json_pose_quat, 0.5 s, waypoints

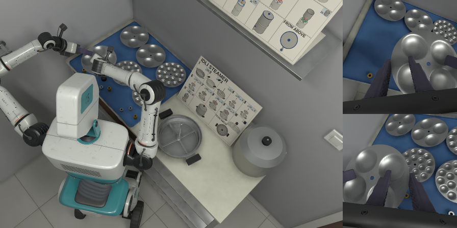R 511 47 1088, 63 9 -77, -28 -90 -33, 39. L 553 188 1087, 48 -41 -78, -25 -91 32, 39. Base. Camera -393 -371 2394, 47 4 -88, 19 -98 6
{"right": {"position": [0.511, 0.047, 1.088], "rotation": [0.112, -0.923, 0.189, -0.317], "gripper": 0.039}, "left": {"position": [0.553, 0.188, 1.087], "rotation": [0.194, 0.939, -0.078, 0.273], "gripper": 0.039}, "base": [0.000, 0.000, 0.000]}

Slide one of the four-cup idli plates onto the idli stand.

{"right": {"position": [0.511, 0.054, 1.089], "rotation": [0.123, -0.923, 0.183, -0.316], "gripper": 0.038}, "left": {"position": [0.551, 0.181, 1.089], "rotation": [0.205, 0.937, -0.080, 0.273], "gripper": 0.038}, "base": [0.000, 0.000, -0.046]}
